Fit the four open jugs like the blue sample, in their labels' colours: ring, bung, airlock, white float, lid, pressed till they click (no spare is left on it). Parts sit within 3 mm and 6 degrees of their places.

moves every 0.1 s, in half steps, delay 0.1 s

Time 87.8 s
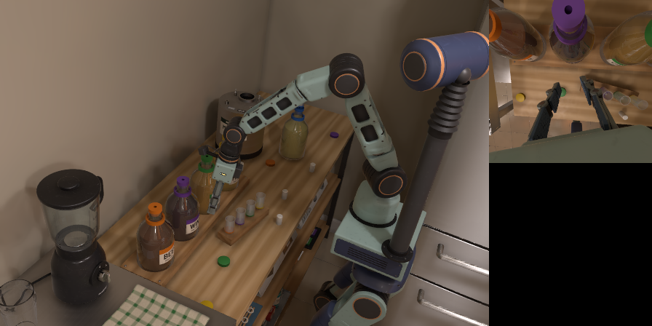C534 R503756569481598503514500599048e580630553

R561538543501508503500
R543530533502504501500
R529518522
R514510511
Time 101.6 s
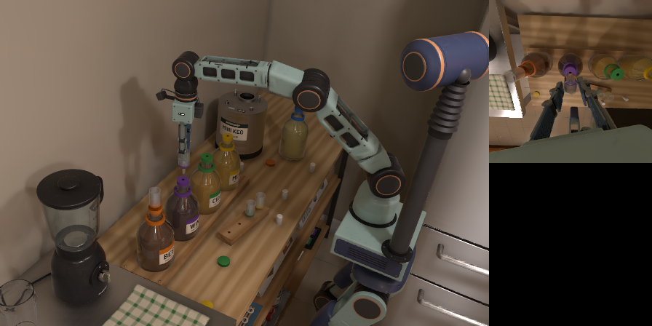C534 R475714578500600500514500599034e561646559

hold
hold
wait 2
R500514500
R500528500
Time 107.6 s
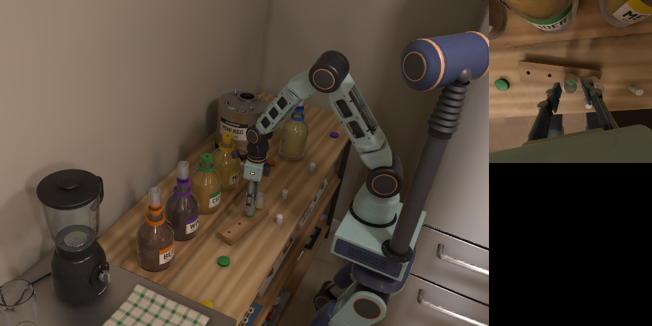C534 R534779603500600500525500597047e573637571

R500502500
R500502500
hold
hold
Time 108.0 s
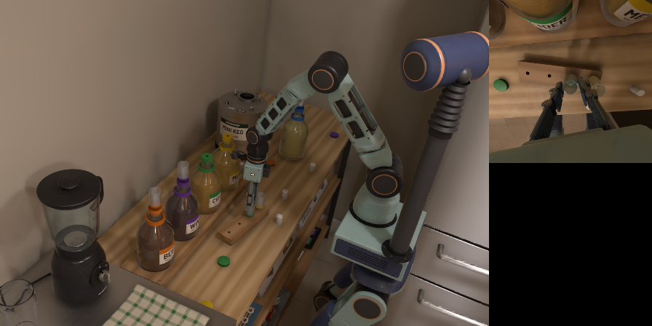C534 R534779603500600500525500597034e572637571

hold
R500480500
R500456500
R495430501
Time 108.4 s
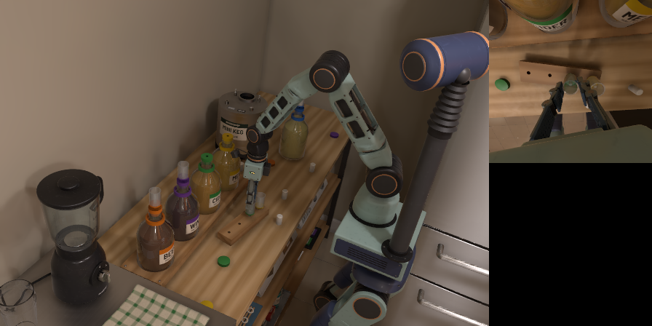C534 R534776603500600500525500597034e573636571

R486414504
R473408507501504498500
R461414512501506498500
R450416514500506500500e509494484
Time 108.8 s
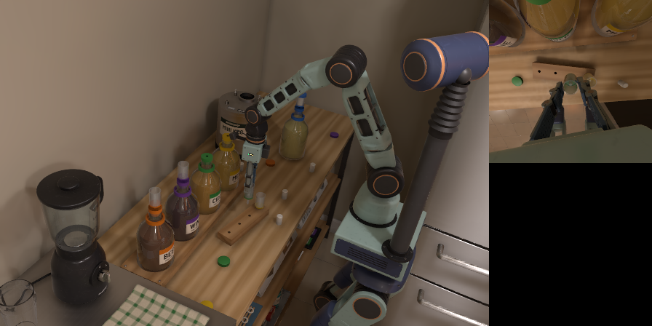C534 R530758604500600500527500596034e582630566

R445414514500506500500
R445412514500508500500
R450416514500508500500
R449416516500506500500
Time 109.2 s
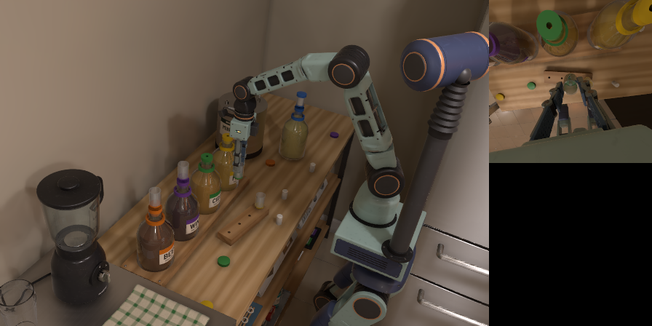C534 R518739607500600500532500595034e584629564

R447416515500506500500
R441420517500508500500
R434426517500508500500
R429444518500506500500
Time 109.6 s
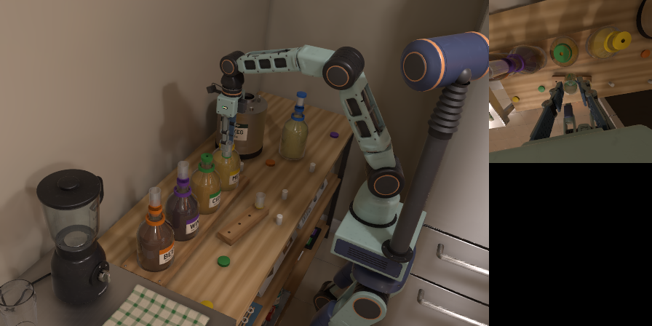C534 R507721611500600500537500593034e580631565

R429464518500504500500
R444486516
R463498511
R480502507
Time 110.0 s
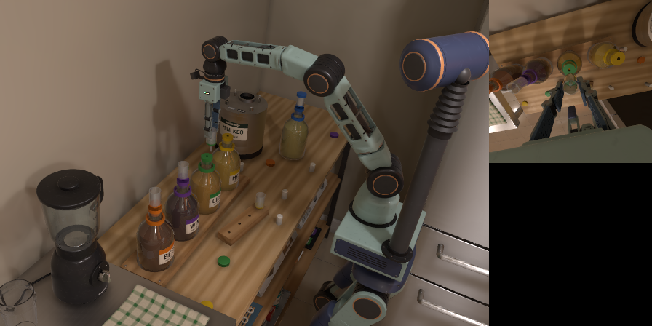C534 R494714614501600500539499592034e570639569

R491502504499500502500
hold
hold
hold
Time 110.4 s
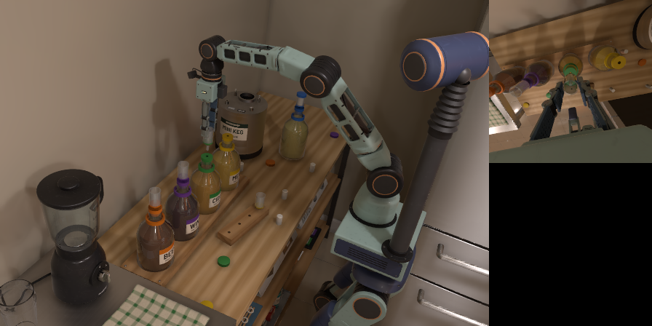C534 R492714615500600500539500592034e568641571

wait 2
R498516499
R498530499
R500532500
R501528498
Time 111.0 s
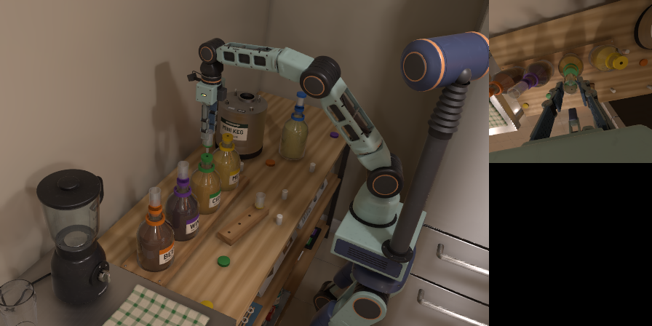C534 R492717615500600500539500592034e567641571

R500528500
R500532500
R500532500
R501532498
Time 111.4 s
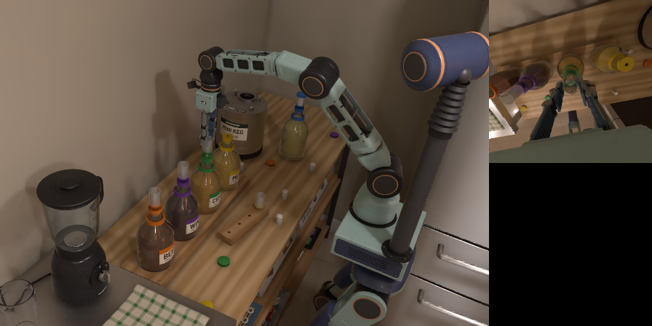C534 R492724615500600500539500592034e566642571

R500532500
R500542500
R498546499
hold
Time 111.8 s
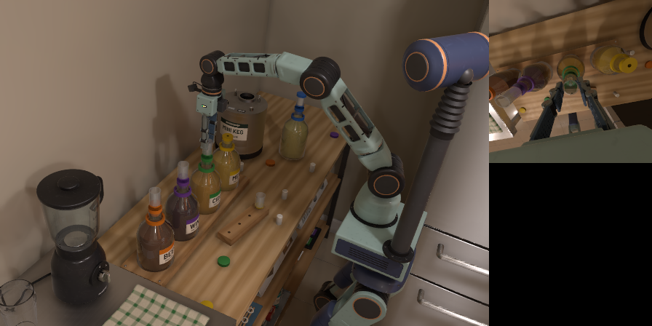C534 R492726615499600501539500592034e566642570

hold
hold
R500520500
R500508500
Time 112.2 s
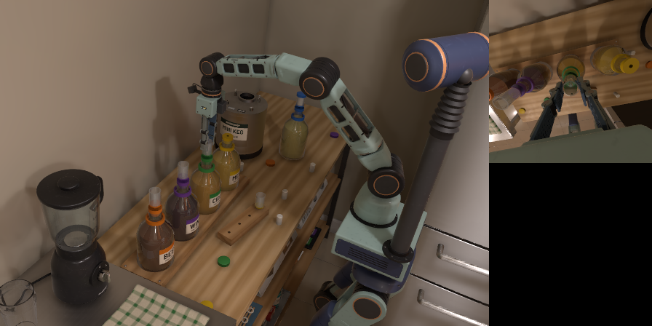C534 R492728615499600501539500592034e566642570

R500502500
R500498500498500499513
hold
hold
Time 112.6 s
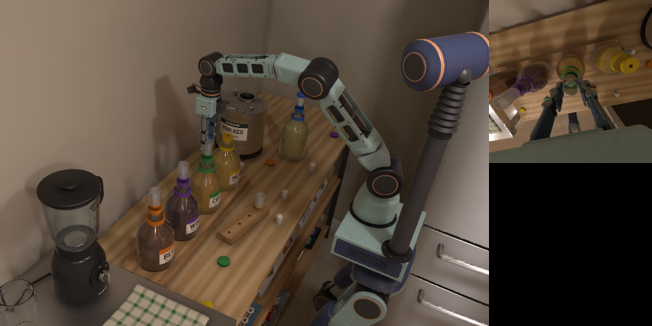C534 R492728615500600500539500592036e566642571

hold
hold
hold
R506494497
R516490493
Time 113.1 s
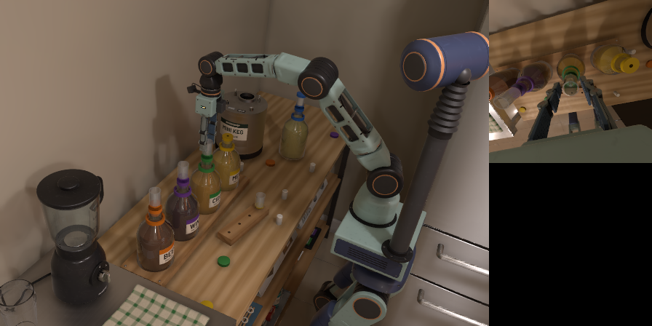C534 R492727615500600500539500592047e566642571

R537498485500502500500
R555516477501506498500e538464471
R574532474501508498500e546460469
R581544476500508500500e551462477
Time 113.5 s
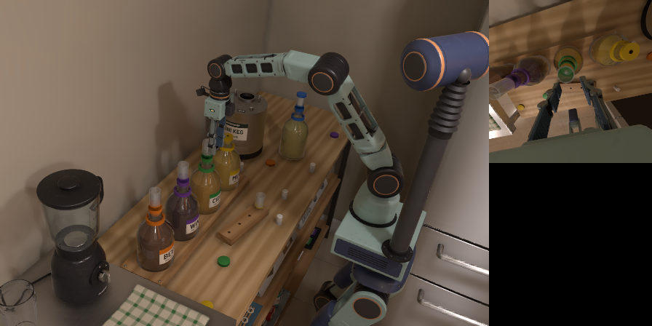C534 R501729611500600500542500591047e572637567

R584554487500510500500
R580560498501510498500
R572568512501510498500
R566574523500510500500
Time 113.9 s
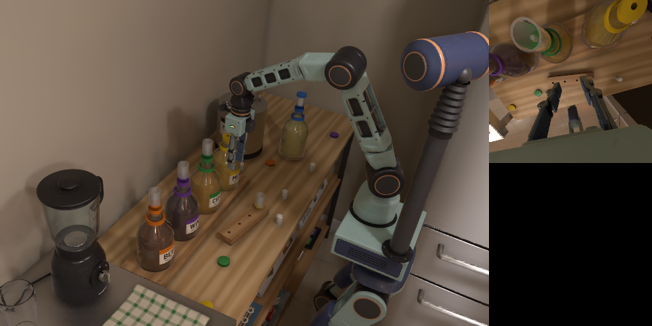C534 R519741609500600500548500588047e582630564

R566574525498510499500
R569570520498510499500
R569564513500510500500
R563554507501508498500
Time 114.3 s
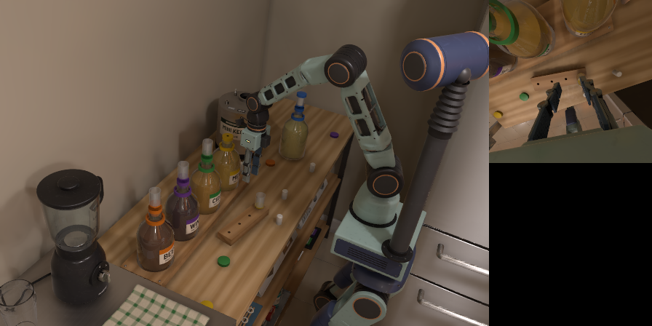C534 R533757613500600500555501584047e582630567

R545538506501504498500
R529526506
R516514505
R508504502
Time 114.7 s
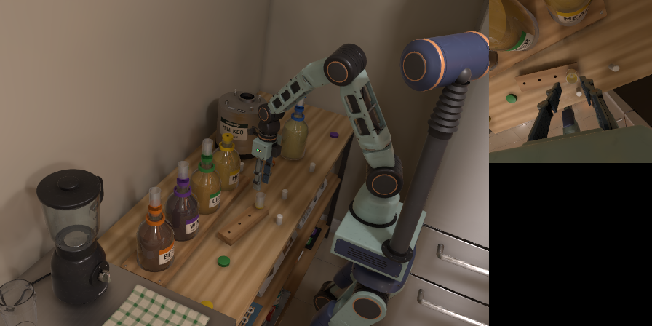C534 R542764615500600500557500582047e582630570

hold
R500500500
hold
hold
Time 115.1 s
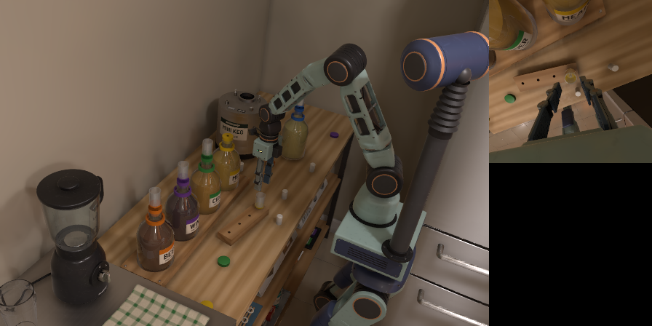C534 R543765615500600500557500582047e582630570

hold
R500516500
R500536500
R500552500
R500556500
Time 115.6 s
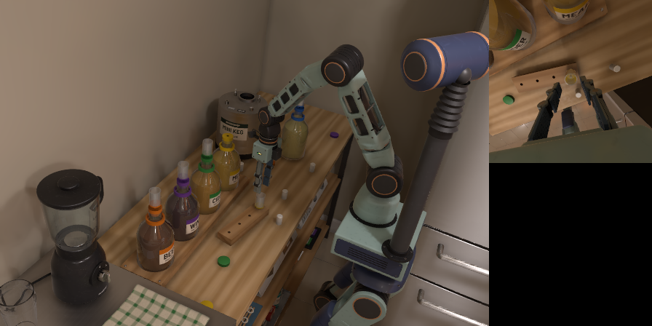C534 R543769615501600500557500582047e580632571

R500548500
R500532500
R500516500
R500506500501500503479
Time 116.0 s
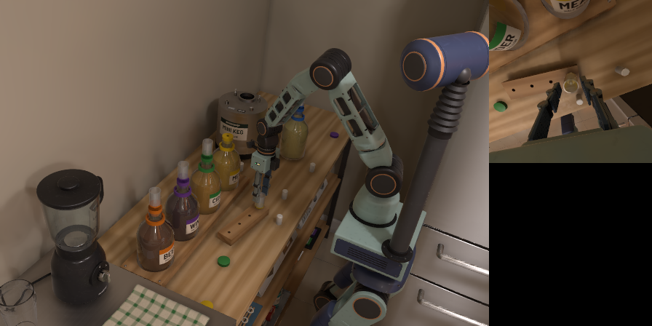C534 R543778615501600500557500582047e574637575

R500504500
hold
hold
hold
